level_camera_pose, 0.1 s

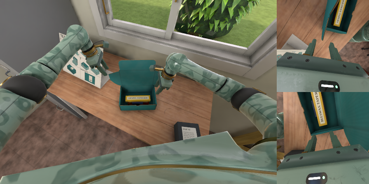R 113 514 365, -27 96 -2, -1 1 100, 44. L -193 443 447, 31 95 -3, 2 -3 -100, 44. Base. Head -10 56. Camera 672, 0 83 55, 100 0 0
R528628341473596498499501600044 L452611362531595497502497400044 B500500500 E500500

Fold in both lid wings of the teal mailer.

R539625346461592497499502600044 L452611362531595498502497400044
